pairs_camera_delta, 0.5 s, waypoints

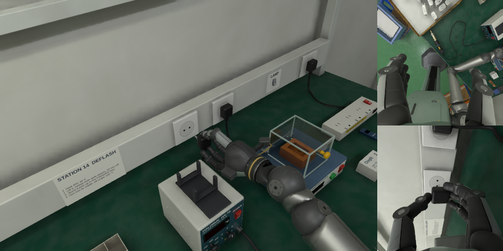R 55 44 760, -62 -33 71, 28 75 60, 36, tips 0 -25 144, 23 15 144, 0 28 147, -23 24 146. L 88 130 90, 7 78 62, 14 -63 77, 126, tips 0 76 145, 23 -74 147, 0 -74 147, -23 -74 147. Camera 626, -7 -78 -62

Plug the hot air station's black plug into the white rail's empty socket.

R: position x=-8 y=-4 z=+4 rotation rx=-0.5 ry=-0.9 rz=-1.3 grip=-15 thumb thumb_x=+0 thumb_y=+16 thumb_z=-5 index index_x=+0 index_y=+0 index_z=+0 middle middle_x=+0 middle_y=-18 middle_z=-5 ring ring_x=+0 ring_y=-10 ring_z=-3 | L: rotation rx=+0.1 ry=+0.0 rz=+0.1
